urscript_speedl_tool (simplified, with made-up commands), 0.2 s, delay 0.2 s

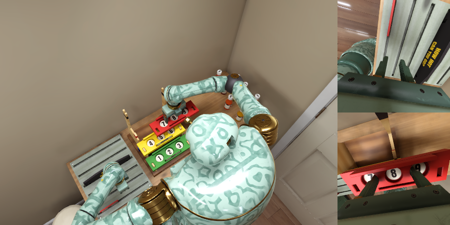R 15 1208 662, 1 100 -1, 83 0 56, 84. L -241 1304 334, 0 100 0, -56 0 83, 32. Base. Camera 2168, -1 87 49, 100 1 0

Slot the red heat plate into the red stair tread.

right: speedl(in_tool([0.086, -0.172, 0.012, 0.00, 0.00, 0.00]), a=5)
right: rq_move(84)
left: speedl(in_tool([0.176, -0.054, 0.051, 0.00, 0.00, 0.00]), a=5)
left: rq_move(181)
set_base([0.000, 0.000, 0.00])
